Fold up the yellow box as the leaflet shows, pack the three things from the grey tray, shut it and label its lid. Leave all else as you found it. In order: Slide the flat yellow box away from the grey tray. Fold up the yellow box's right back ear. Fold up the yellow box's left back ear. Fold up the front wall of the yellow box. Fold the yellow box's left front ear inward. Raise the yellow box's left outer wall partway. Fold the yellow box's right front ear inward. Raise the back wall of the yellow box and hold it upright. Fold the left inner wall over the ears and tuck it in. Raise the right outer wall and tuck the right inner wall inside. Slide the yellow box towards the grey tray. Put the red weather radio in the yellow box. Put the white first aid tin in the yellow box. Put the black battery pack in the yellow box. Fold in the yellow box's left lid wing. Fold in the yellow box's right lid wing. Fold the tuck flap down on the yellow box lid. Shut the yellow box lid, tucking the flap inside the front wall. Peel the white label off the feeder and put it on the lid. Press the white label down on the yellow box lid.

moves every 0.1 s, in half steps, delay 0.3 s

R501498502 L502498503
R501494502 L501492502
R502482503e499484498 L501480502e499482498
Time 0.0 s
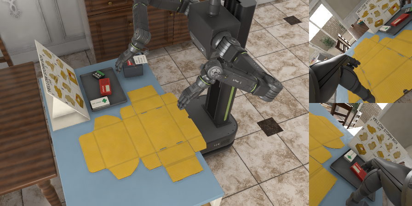C549 R463772553500600500406500465081t513490603i518589604m503590605r489590602l476588586e487714637 L537759479500600500594500535081t513510603i518411604m503410605r489410602l476412586e628746486

R502468503e499470498 L500468503e499468498
R501464504e499466498 L501466504e500462500
Re500478497 L501476504
hold
R501496502 L501496502
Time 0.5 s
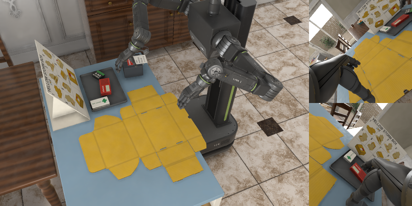C549 R463770553500600500406500465081t513490603i518589604m503590605r489590602l476588586e487711637 L537756479500600500594500535081t513510603i518411604m503410605r489410602l476412586e627744486

hold
hold
hold
hold
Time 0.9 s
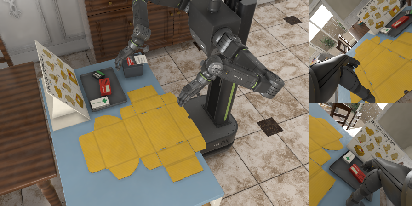C549 R463767553500600500406500465081t513490603i518589604m503590605r489590602l476588586e487708637 L537753479500600500594500535081t513510603i518411604m503410605r489410602l476412586e627741486

B499504500
B498512501
B497521501
B495530502
B493539502
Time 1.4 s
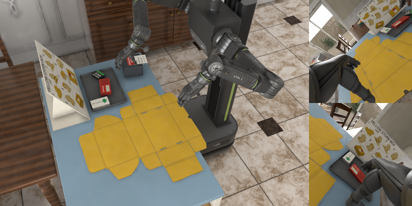C549 R464767553500600500406500465081t513490603i518589604m503590605r489590602l476588586e488708636 L537753479500600500594500535081t513510603i518411604m503410605r489410602l476412586e628741486

B492546502
B491552502
B491557503
B490560503
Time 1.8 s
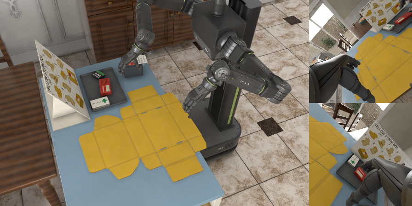C549 R470767542500600500407500464081t513490603i518589604m503590605r489590602l476588586e493708626 L544753469500600500593500536081t513510603i518411604m503410605r489410602l476412586e634741476

B489562504
B489563504
B490563503
B490561503
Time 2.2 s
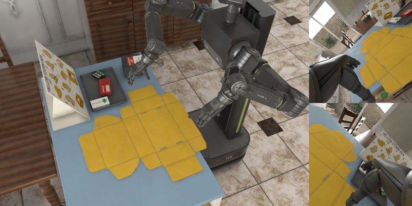C549 R482767521500600500407500463081t513490603i518589604m503590605r489590602l476588586e505708605 L557753448500600500593500536081t513510603i518411604m503410605r489410602l476412586e647741456

B490557503
B491551503
B493545502
B494538502
